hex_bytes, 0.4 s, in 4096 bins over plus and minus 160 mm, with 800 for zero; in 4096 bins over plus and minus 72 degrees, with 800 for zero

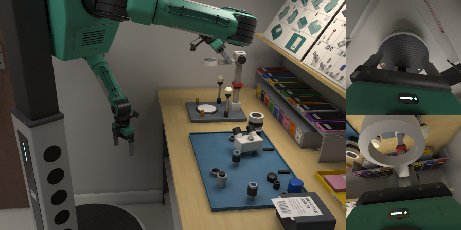R 255 430 1491, 64 77 6, -11 1 99, 30. L -221 842 1399, 0 100 0, 68 0 -73, 110. Base. Camera 1494, 1 43 90, 100 -2 0

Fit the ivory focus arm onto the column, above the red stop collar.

850800861800800800FFF800800800800800800000800800800
